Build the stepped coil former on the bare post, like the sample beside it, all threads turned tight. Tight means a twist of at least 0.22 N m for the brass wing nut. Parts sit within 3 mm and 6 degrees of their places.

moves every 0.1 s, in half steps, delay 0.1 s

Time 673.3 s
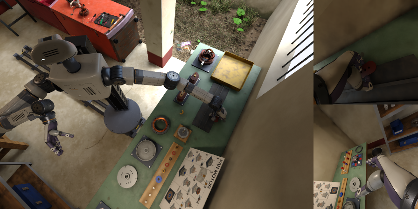C568 R374687272577543454439533428096t515488623i521606624m504606625r487607622l472604602e277676292 L603770333485599505406484530023t516480606i517427607m506457574r490460566l479461559e516706377

Lt500499500i500505500
Lt500495498i501508497m500500499r500500499l500500499
Lt501485495i503516493m500500497r500500497l500500497
Lt502477491i504520489l501500497
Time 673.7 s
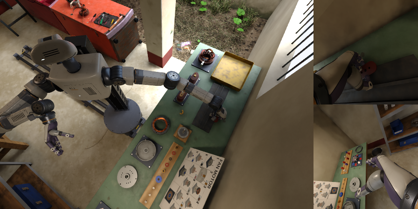C568 R374687272577543454439533428096t515488623i521606624m504606625r487607622l472604602e277676292 L603770333485599505406484530020t516479606i517431607m506456573r490460565l478461558e516706378

L500500500m500500497r500500497
L500496500t503474489i503520491m500500497r500500497l501499498
L500492500i503519494m500500497l501499498
L500484500t503473486i503517495m500500497r500500497l500500498
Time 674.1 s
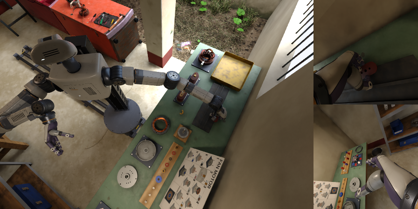C568 R374687272577543454439533428096t515488623i521606624m504606625r487607622l472604602e277676292 L603769333485599505406484530019t516479609i518435604m506456569r490460562l479460556e517705378

L500478500t503472485m500500497r500500497l500500498
L500476500
L500480500t503473485m500500497r500499498l500499498
hold
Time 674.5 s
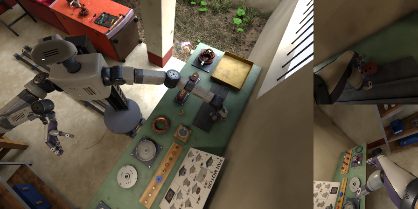C568 R374687272577543454439533428096t515488623i521606624m504606625r487607622l472604602e277676292 L603765333485599505406484530018t517478610i519434605m506456566r491460559l479460553e517703379

L500496500
Lt503474484i502518493m500499498r499499498l500499499
hold
hold
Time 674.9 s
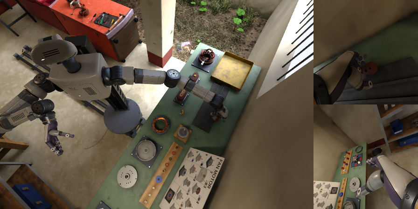C568 R374687272577543454439533428096t515488623i521606624m504606625r487607622l472604602e277676292 L603764333485599505406484530018t517478610i520434606m506456564r490459557l479459552e517703380

R500496500 L500496500i501518493r500498499
R500486500e500486500 L500486500e502482500
R500470500e500470500 L500470500e500466500
R500454500e500454500 L500452500e500450500
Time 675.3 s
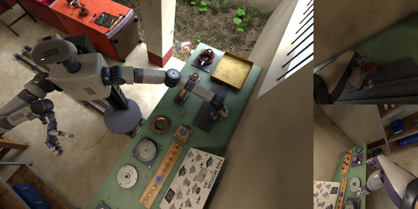C568 R374685272577543454439533428096t515488623i521606624m504606625r487607622l472604602e277676292 L603763333485599505406484530018t518478610i520433607m506455563r490457556l478458551e517702380

R500442500e500446500 L498442502e500446502
R500436500e502440500 L500436500e502442502
R500444500e500446500 L500444500e500448502
R500450500e500450500 L500450500e500450500
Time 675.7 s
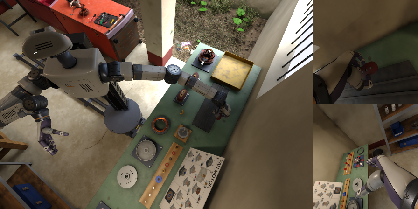C568 R374673272577544454439533428096t515488623i521606624m504606625r487607622l472604602e277663292 L603750333485599505406484530018t518477610i520433607m506455563r490457556l478458551e517689380

R500450500e500450500 L500450500e500450500
R500450500e500450500 L500450500t502474483i501519493e500450500
R500452500e500452500 L500452500e500452500
R500456500e500456500 L500458500e500454498
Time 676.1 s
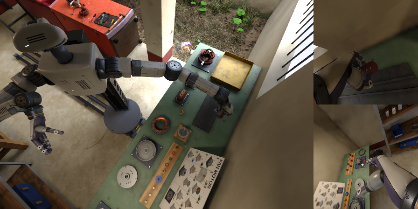C568 R374663272577544454439533428096t515488623i521606624m504606625r487607622l472604602e277654292 L603741333485599505406484530018t518477610i519432608m506455563r490457556l478458551e517680380

R500468500e498462500 L500468500e498460496
R500484500 L500484500
hold
Li502521490
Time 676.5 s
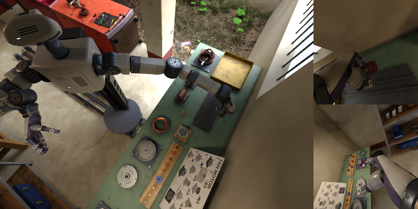C568 R374659272577543454439533428096t515488623i521606624m504606625r487607622l472604602e277649292 L603737333485599505406484530018t518477609i519432608m506455563r490457556l478458551e517675379

hold
hold
hold
L488496508500502500500
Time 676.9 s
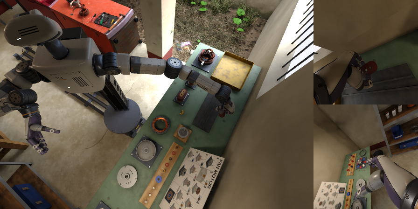C568 R374659272577543454439533428096t515488623i521606624m504606625r487607622l472604602e277649292 L603737333485599505406484530018t518477609i517432608m506455563r490457556l478458551e517675379

L474496516
L458496528502504502500
L448492538502506504500
L436492547502508504500
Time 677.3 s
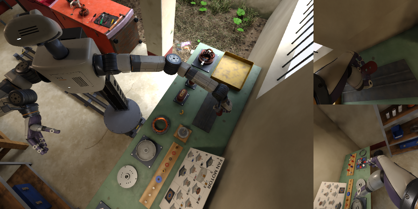C568 R374659272577543454439533428096t515488623i521606624m504606625r487607622l472604602e277649292 L596736337484599506407483533018t518477609i517432608m506455563r490457556l478458551e515677391

L424494555500508504500
L414498561500508504500
L409498565502508504500
L407500565502510504500e433552579
